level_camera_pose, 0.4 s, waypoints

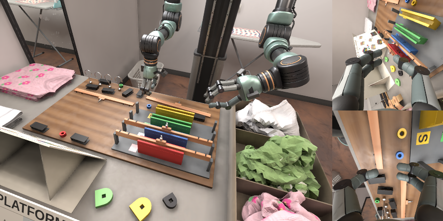R -48 490 725, -1 100 0, -36 0 -93, 36, tips 0 -27 129, 12 26 130, -12 26 131. L 169 331 452, -85 53 5, 53 84 12, 24, tips 0 21 145, 12 -20 146, -12 -20 146. Base. Camera 1397, 4 64 76, 100 -6 0
R488623431499600500464500407036t500500500i500500500m500500500 L542583363415553505553584512024t500500500i500500500m500500500 B500500500

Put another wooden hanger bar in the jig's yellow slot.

R488623431500600500464500407036 L542583363415553505553584512023 B479568500
